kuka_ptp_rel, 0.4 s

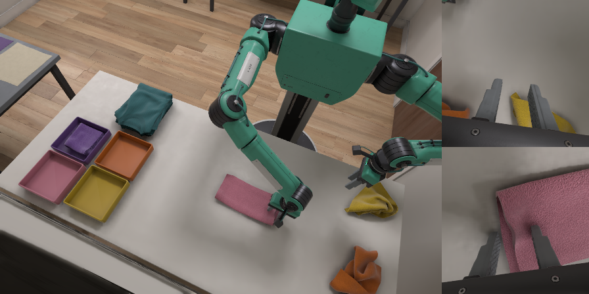R joints 90 0 -116 75 -85 73 -105, 589 56 18, 0 -16 -99, -1 -99 16, 40. L joints 85 71 -86 135 86 -77 -34, 433 254 182, 15 -20 -97, -97 14 -18, 34. Torso joints 610. Base. Camera 974 -59 1049, -47 -17 -86, -40 91 4

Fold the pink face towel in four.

R: PTP_REL {A1 -0.28, A2 -0.10, A3 -0.09, A4 -0.25, A5 -0.08, A6 -0.07, A7 -0.08}
R: GRIP(43.1)
L: PTP_REL {A1 -0.02, A2 0.00, A3 -0.01, A4 -0.10, A5 0.03, A6 0.02, A7 -0.10}
